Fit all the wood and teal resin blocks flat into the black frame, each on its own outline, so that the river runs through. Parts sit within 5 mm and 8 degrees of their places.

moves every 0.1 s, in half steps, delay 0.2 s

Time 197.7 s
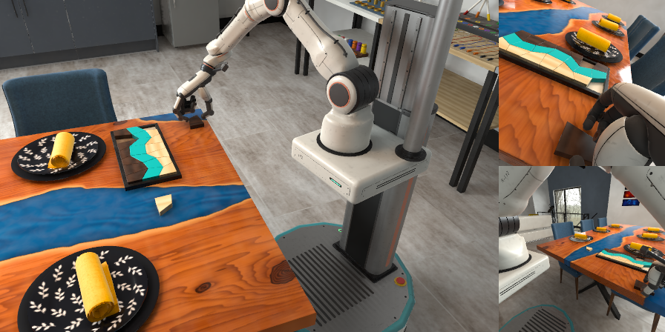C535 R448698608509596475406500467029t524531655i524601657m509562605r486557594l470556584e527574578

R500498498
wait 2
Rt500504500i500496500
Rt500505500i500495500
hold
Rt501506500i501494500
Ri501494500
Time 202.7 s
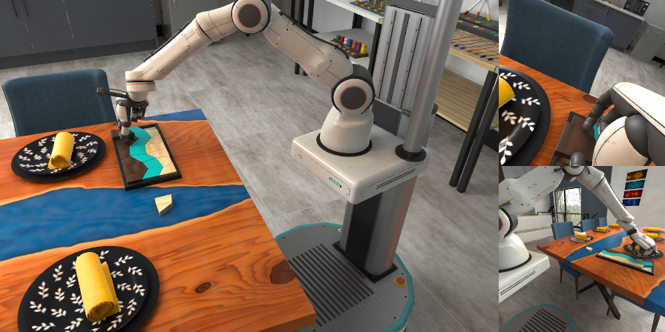C535 R386690571476597492468500595023t524536655i524596657m509564589r486561579l469559572e503572533

R502504500
R504500501
hold
hold
hold
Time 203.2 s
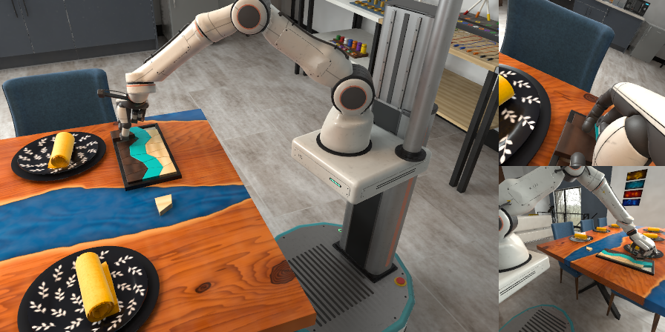C535 R387691571476597492468500595023t524536655i524596657m509564589r486561579l469559572e503573533

hold
R504498499
R504502499
R502506500
R504506501
R510504502
R514502503
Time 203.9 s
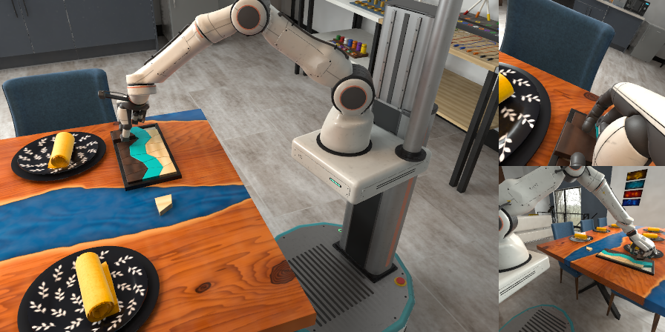C535 R387693571476597492468500595023t524536655i524596657m509564589r486561579l469559572e502574533

R514500503
R512498501
R508500500
R504500501
R504504501
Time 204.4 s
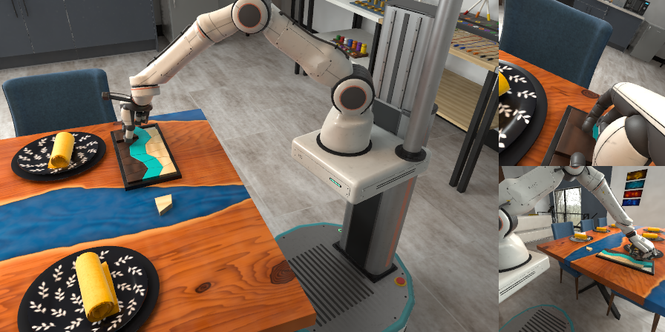C535 R389694571476597492468500595023t524536655i524596657m509564589r486561579l469559572e503572534

R502504500
R502504498
R502502498
hold
hold
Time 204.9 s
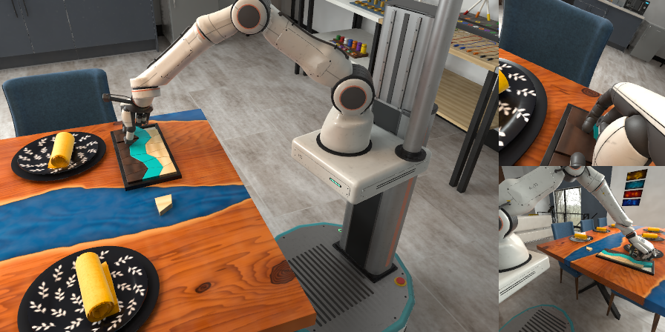C535 R389696572476597492468500595023t524536655i524596657m509564589r486561579l469559572e503573534

Rt500508498
Rt500503499i500496499
Rt500499500i500501500
hold
Rt500498500i500502500
Rt500497500i500504500m500499505r500498503l501498503
Rt500498500m500498510r500498505l500498505
Rm500497511r500495507l501496506
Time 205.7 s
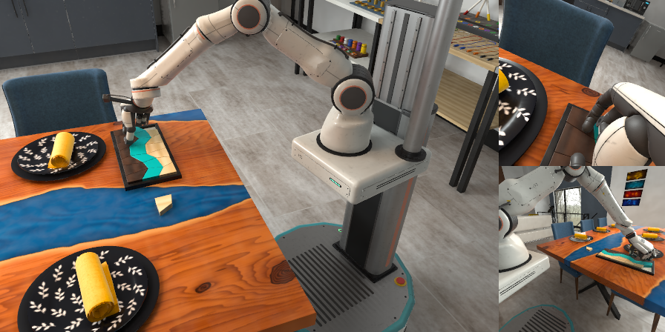C535 R389696572476597492468500595025t524534655i524598657m509564589r486561579l469559572e503573534

Rm500500509r500498508l501498507
R502490500m500500506r500500506l501500505
R502480500m500501504r500501505l500501504
R508476492500496500500r500500503l501500503
R515480481500490500500r500500503l500500503
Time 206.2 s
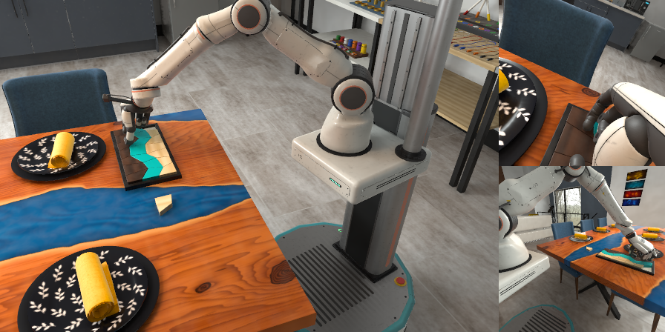C535 R389694572476597492468500595027t524533655i524600657m509562604r486558590l469556582e503572534

R525486461500478500500m500500501r500500502l501500502
R534490438500468498500
R547492418499458496500
R554494408497450495500
R557496402497448497500
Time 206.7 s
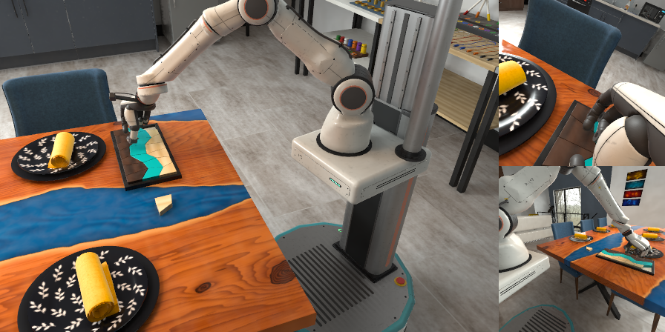C535 R395691561479597488450500587027t524533655i524601657m509562605r486558593l470556585e511563531

R558498396497446497500
R558500396497448497500
R558500398497450497500
R560504397496450499500
R560504397496450499500
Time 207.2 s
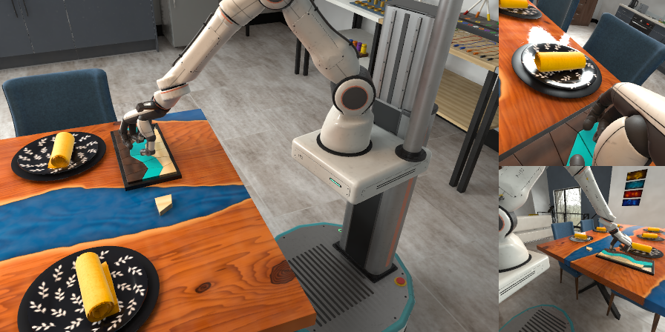C535 R410690534490597479416503554027t524533655i524601657m509562606r486558593l470556585e521553527

R563508395496450501500
R563508393496450501500
R561508395497452503500
R561508395497452503500
R555510404497454503500
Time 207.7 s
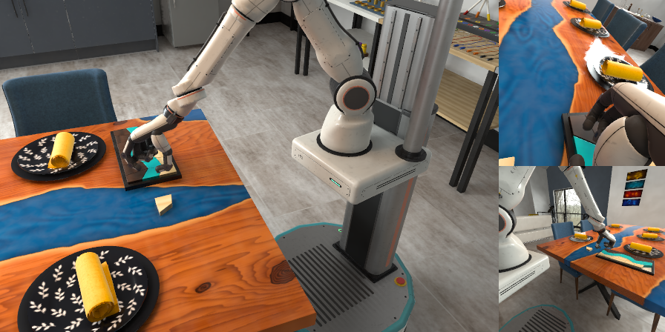C535 R426690505500597476401503510027t524533655i524601657m509562606r486558593l470556585e527549522

R548512413495458503500
R535514436496470501500
R521518460498480500500
R511516480
R504506493496496499500
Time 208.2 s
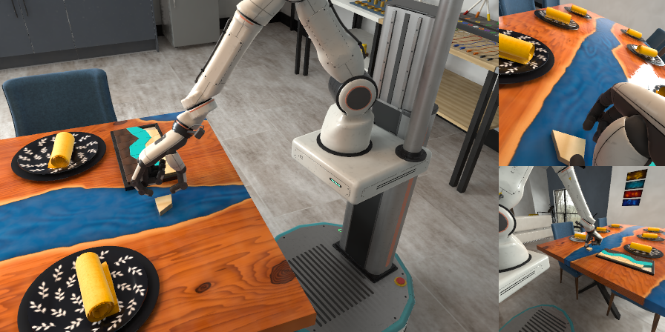C535 R439693483506597476403500475027t524533655i524601657m509562606r486558593l470556585e526549518

hold
R502498502
hold
hold
hold
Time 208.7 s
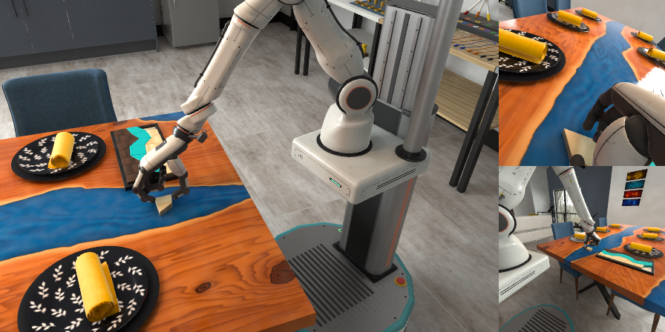C535 R440695482507596475404500472027t524533655i524601657m509562606r486558593l470556585e525550518

R500500500
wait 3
R502502500
R502506502
R502510502
R502512500502502500500
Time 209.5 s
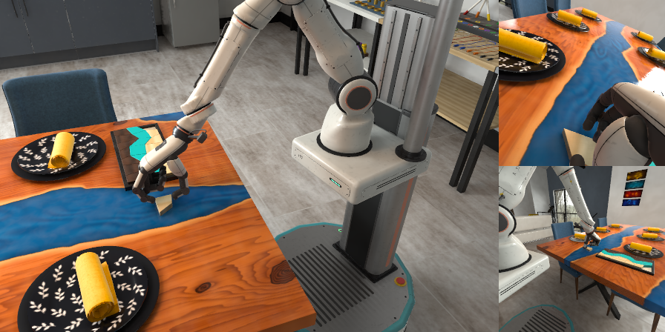C535 R440696482507597475404500472027t524533655i524601657m509562606r486558593l470556585e525551518

R502508500
R502502500500500500500
hold
hold
Rt500505500i500498500
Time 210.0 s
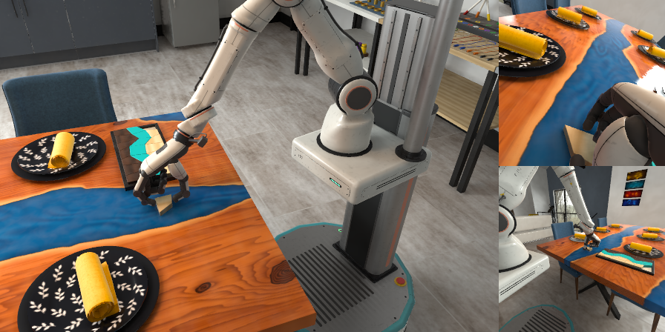C535 R440698482507597475404500473027t524533655i524601657m509562606r486558593l470556585e523552517

Rt500507500i500496500
Ri500495500
Ri500494500
Rt500498499i500499499
Rt500501498i501496498m500500498r500500499l500500499
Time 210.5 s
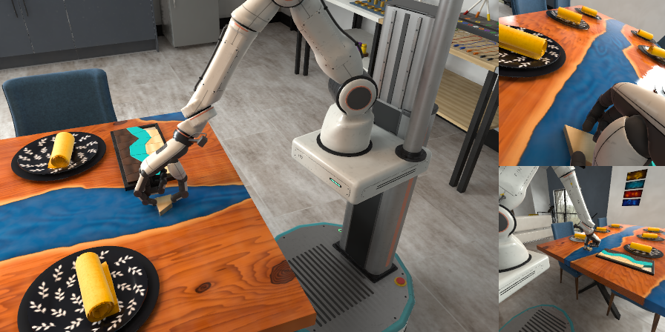C535 R440698482507597475404500473021t524538655i524597657m509562606r486558593l470556585e523552517

Rt500505498i501494497m500499495r500500496l500500496
Rt501507498i501493498l501500496
Rm500500495r500500496l501501496
R502492500t501508498i501492498m500500495r500500496l501501496
R502486500i501492497r500500496
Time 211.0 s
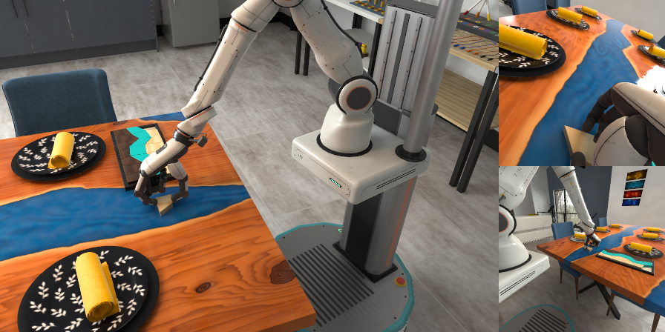C535 R440698482507597475404500473021t524537655i524596657m509561599r486557589l470556580e523552517

R502476500m500500496r500501496l500501497
R500468502t500509497m500500496r499501496l500501497
R497468512500504500500
R494474527500512502500m500500496r499501496l500501497
R488482553500520500500
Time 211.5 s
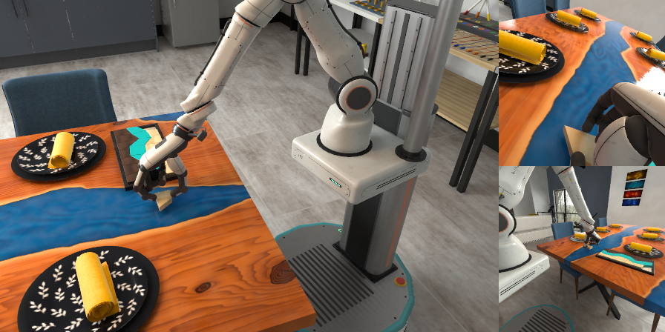C535 R439691484506597475403500475021t524537655i524596657m509561593r486558583l469558575e528549518

R481488576500528498500m500501497l500501498
R472492596501536496500m500502498r500502498
R469494610501542494500
R468496614501544496500
R468496614503544497500
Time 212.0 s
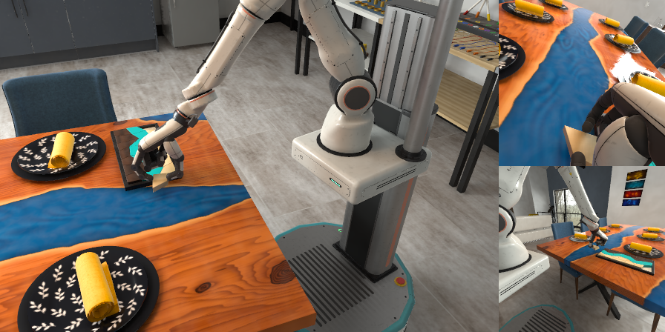C535 R432689507501596474400503507022t524537655i524596657m509563589r486560580l469559573e530547524

R467496611503544497500
R466494613502544498500
R466494615502546498500
R466494613502548498500
R464494613504548499500
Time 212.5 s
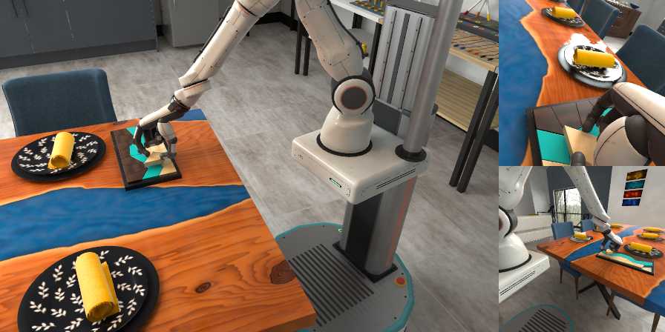C535 R422689538493597475412505547022t524537655i524596657m509563589r486560580l469559573e527549530

R464492613506548501500
R462492612505548503500
R463494611505548503500
R465498611505548503500
R468498607505548505500
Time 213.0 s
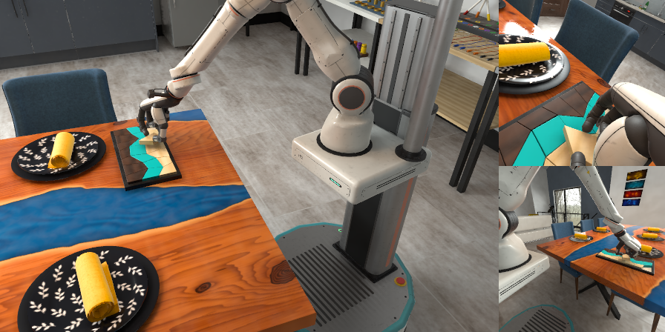C535 R412689568482597482440504580022t524537655i524596657m509563589r486560580l469559573e521555536

R469500600505546505500
R475502583505538503500
R480506559503528503500
R488508534504516501500
R495506515504508501500
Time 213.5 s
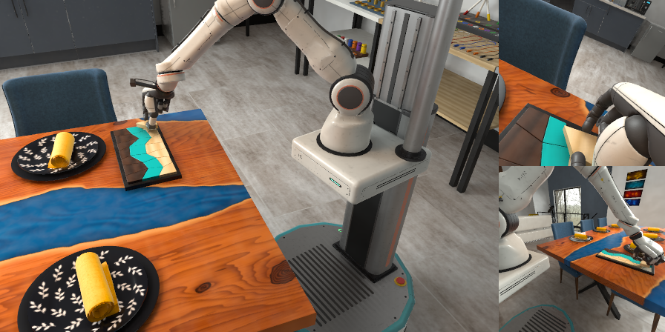C535 R405691591475597491470501595022t524537655i524596657m509563589r486560580l469559573e513564542

hold
R502498498
hold
hold
hold
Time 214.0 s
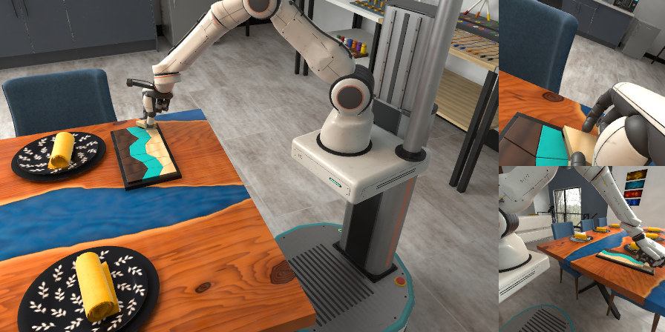C535 R404691592475597493472500596022t524537655i524596657m509563589r486560580l469559573e511565542

R502498498
R503498497
hold
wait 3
R502498500500502500500
R502500498
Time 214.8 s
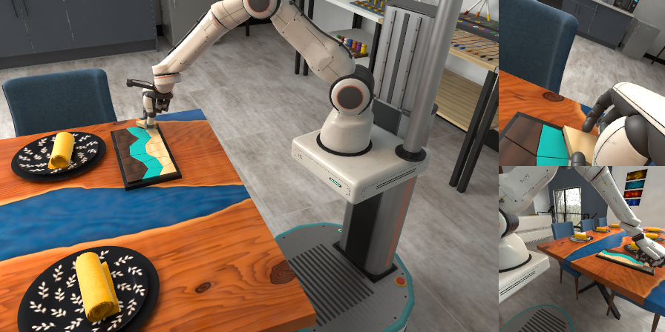C535 R404692592475597493472500596022t524537655i524596657m509563589r486560580l469559573e511565542

R502504498
R502506498
R502506498
R501504496
R501502496
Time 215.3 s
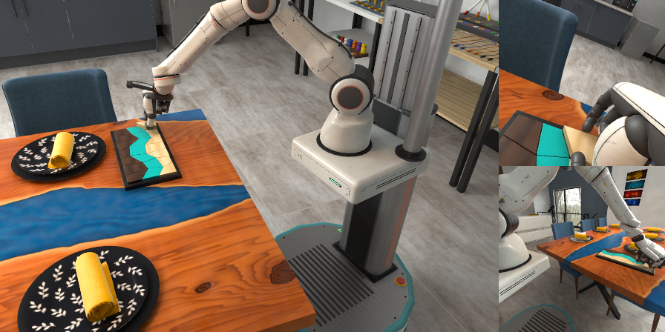C535 R404694592475597493473500596022t524537655i524596657m509563589r486560580l469559573e510566542

R502502498
R502502500
R502504500
R502504498
R502502498
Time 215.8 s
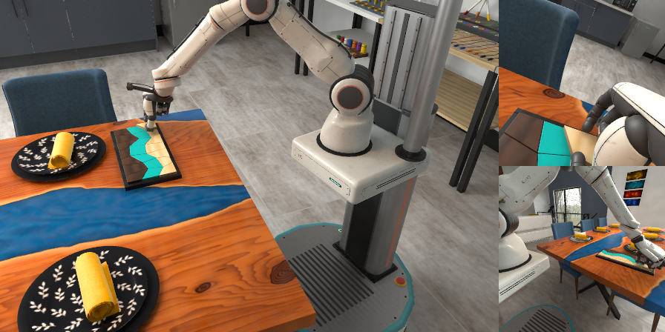C535 R404695591475597493473500596022t524537655i524596657m509563589r486560580l469559573e510567542

R502500498
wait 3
Rt501505498i501495498
Rt500501500i500499500
Rt500499500i500501500
Rt500498500i500502500
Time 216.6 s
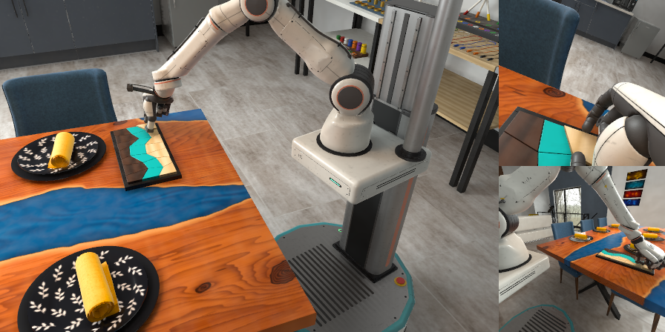C535 R404696591475597493473500596022t524537655i524596657m509563589r486560580l469559573e509567542

Rt500497500i500503500
Rt499495501i499505501m500499506r500500504l501498503
Rm500498510r500498505l501497505
Ri499503500m500498511r500496506l501497508
Rm500500509r500498508l500499505
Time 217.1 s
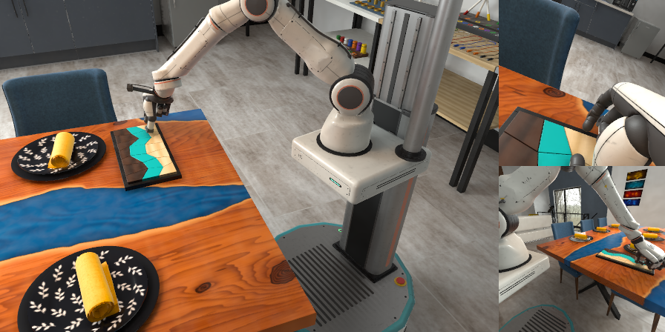C535 R404696591475597493473500596028t523532656i523601658m509562595r486560583l469557575e509567542

Rm500501506
R502494498r500500506l501500502
R502486498m500500502r500500503l501500502
R507458497r500500503l501500502
R517408496504502501500l500500503
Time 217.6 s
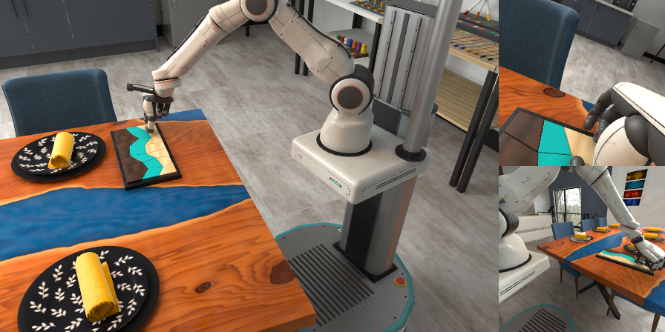C535 R405694591475597493473500596030t523531656i523602657m509562605r486557592l470556582e510567542

R533380489506502499500
R557402482504500493500
R577442476501500486500
R593470472500500482500l501500500
R599480469501500480500
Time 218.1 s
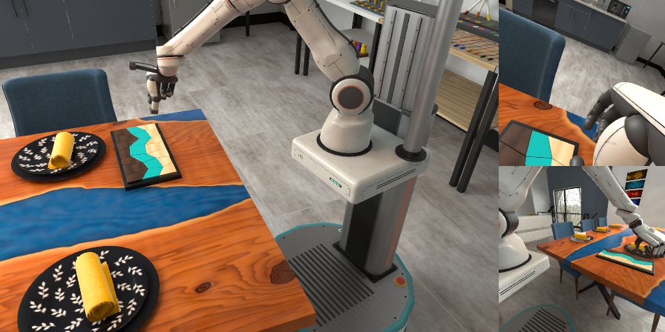C535 R418672588480598497474498597030t523531656i523602657m509562605r486557594l469556585e525552537

R606488468501500478500
R601492470501500478500
R590496473502500482500
R575498478501498486500
R555500484501498488500
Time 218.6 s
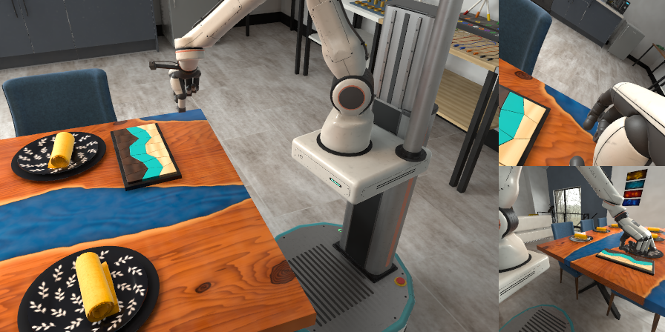C535 R442669581495600499474499597030t523531656i523602657m509562605r486557594l470556584e540543531

R531500491
R513500497501500496500
hold
hold
hold
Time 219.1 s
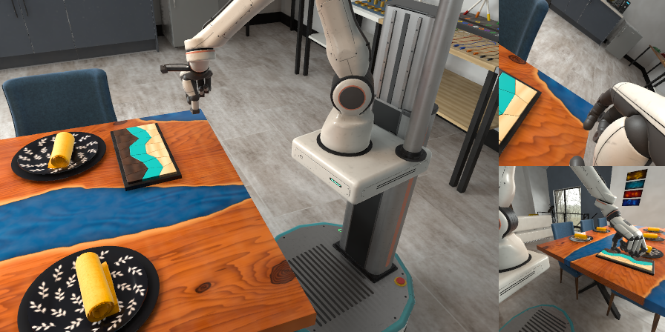C535 R451669579500600500473500596030t523531656i523602657m509562605r486557594l470556585e544541530

hold
hold
hold
hold
hold
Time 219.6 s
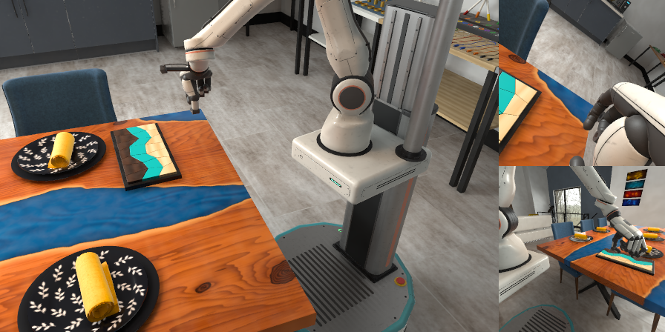C535 R451669579500600500473500596030t523531656i523602657m509562605r486557594l470556585e544541530

hold
hold
hold
hold
hold
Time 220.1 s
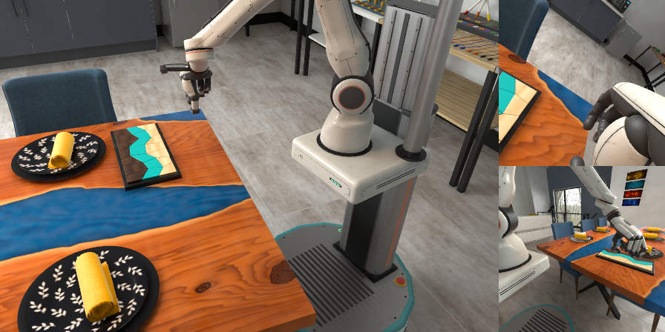C535 R451669579500600500473500596030t523531656i523602657m509562605r486557594l470556585e544541530

done
